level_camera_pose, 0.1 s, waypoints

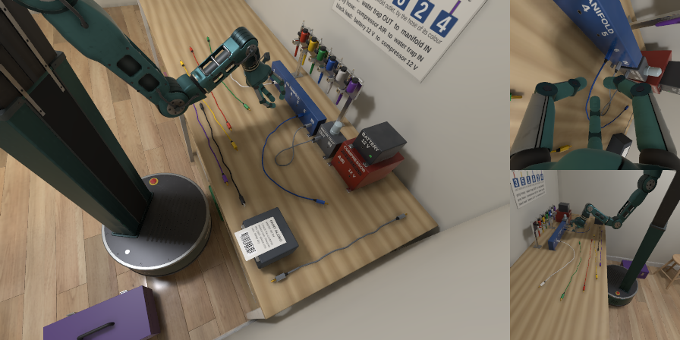R 126 572 684, 65 74 -18, 35 -49 -80, 31, tips 0 -24 152, 21 12 153, -20 12 153. Base. Camera 1432, 8 84 54, 100 -9 0
R531643421565574482535451420031t500500500i500500500m500500500 B500500500

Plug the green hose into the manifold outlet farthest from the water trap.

R512645434552568448486447416031
